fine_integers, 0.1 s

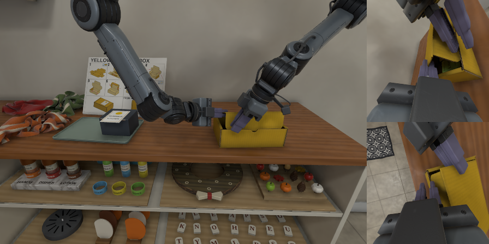R 151 68 93, 21 42 -88, 98 -7 20, 13. L 228 102 109, 51 -83 -23, -41 1 -91, 4. Base. Camera -456 219 383, 91 4 -41, 4 -100 -1
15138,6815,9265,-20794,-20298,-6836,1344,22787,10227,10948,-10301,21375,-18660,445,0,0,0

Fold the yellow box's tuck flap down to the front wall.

14881,6693,8615,-20506,-20247,-6193,1372,22524,10369,10583,-10248,21469,-18672,0,3,8,3
